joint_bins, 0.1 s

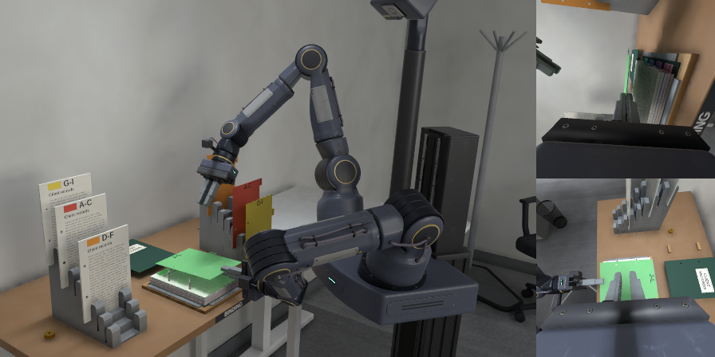R joints 1 10 -21 119 36 31 88, 447 -264 265, 47 37 -80, 62 -78 0, 14. L joints 4 98 23 109 141 74 -140, 401 -172 84, 62 -78 -6, -3 4 -100, 0. Torso joints 577. Base. Camera 718 1175 746, -29 -92 -27, -95 29 4

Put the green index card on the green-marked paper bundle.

124 132 128 119 124 131 136 42 129 127 127 127 127 127 130 1 128 128 128 128
